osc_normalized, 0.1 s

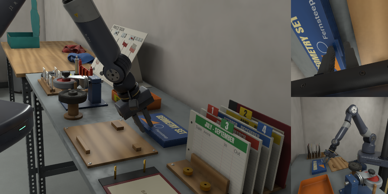R 468 318 23, 34 32 -88, -64 -61 -47, 21. Base. Camera 720 -579 426, -26 91 -31, 95 29 5

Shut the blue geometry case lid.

[-0.019, -0.013, 0.050, 0.000, 0.000, 0.000, 0.45, 0.000, 0.000, 0.000]
